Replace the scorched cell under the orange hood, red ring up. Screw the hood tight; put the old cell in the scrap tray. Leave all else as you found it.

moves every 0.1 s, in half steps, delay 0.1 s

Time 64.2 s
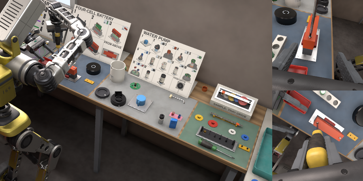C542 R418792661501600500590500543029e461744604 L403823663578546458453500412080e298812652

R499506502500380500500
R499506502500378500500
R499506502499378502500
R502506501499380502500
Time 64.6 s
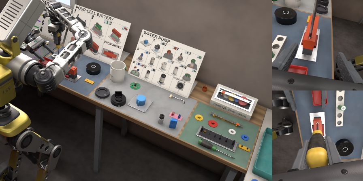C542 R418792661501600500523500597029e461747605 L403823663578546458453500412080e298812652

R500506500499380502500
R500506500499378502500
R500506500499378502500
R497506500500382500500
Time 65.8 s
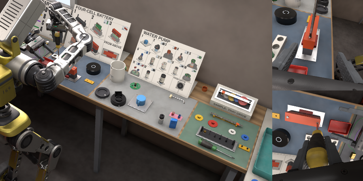C542 R418792661500600500400500506029e462752606 L403823663578546458453500412080e298812652

R509480495500548500500e505478491
R519492490500594500500e514482486
R523498488500614500500
R524500487500618500500
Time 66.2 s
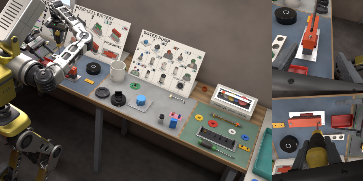C542 R420789660500600500409500541029e463748604 L403823663578546458453500412080e298812652

R523500488500618500500
R522500487500618500500
R522500487500618500500
R522500487500618500500
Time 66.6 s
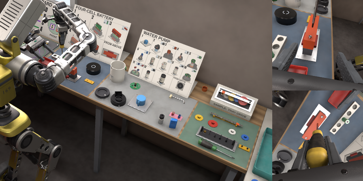C542 R425789658500600500474500597029e467747601 L403823663578546458453500412080e298812652

R523500485500620500500
R523500485500618500500
R522500487500618500500
R522500487500618500500e514480480
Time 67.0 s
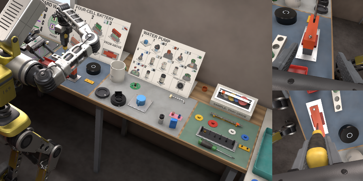C542 R430790655500600500559500580029e472745596 L403823663578546458453500412080e298812652

R520500488500618500500e512478479
R520500488500620500500
R522500487500620500500
R522500487500618500500
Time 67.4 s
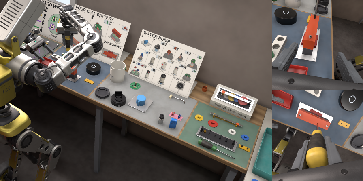C542 R434790652500600500600500503029e475741592 L403823663578546458453500412080e298812652

R520500488500618500500
R522500490500618500500
R520500488500614500500
R517500489500604500500e503478481
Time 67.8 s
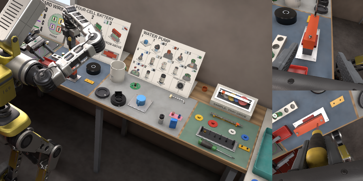C542 R439790649500600500565500424029e477738588 L403823663578546458453500412080e298812652

R511498493498564499500
R504498498
R502500501500502500500
hold
